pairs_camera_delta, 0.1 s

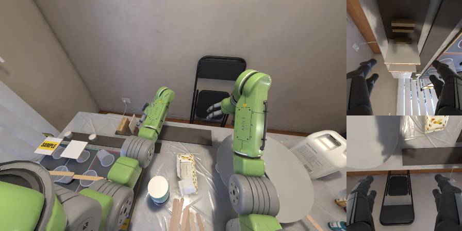R 242 1 628, 3 36 93, -99 -12 8, 126, tips 18 -74 147, 18 74 147, -18 74 147, -18 -74 147. L -190 19 829, -60 46 65, -13 74 -66, 119, tips 18 67 147, 18 -67 147, -18 -67 147, -18 67 147. Base. Camera 777, 0 -66 -75

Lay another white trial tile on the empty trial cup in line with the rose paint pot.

R: position x=+0 y=+0 z=+0 index index_x=+0 index_y=+0 index_z=+0 middle middle_x=+0 middle_y=+0 middle_z=+0 ring ring_x=+0 ring_y=+0 ring_z=+0 | L: position x=+8 y=+14 z=+20 rotation rx=+1.5 ry=-5.9 rz=+5.7 thumb thumb_x=+0 thumb_y=+0 thumb_z=+0 index index_x=+0 index_y=+0 index_z=+0 middle middle_x=+0 middle_y=+0 middle_z=+0 ring ring_x=+0 ring_y=+1 ring_z=+0 | base forward=+0 left=+0 turn_left=+0.0
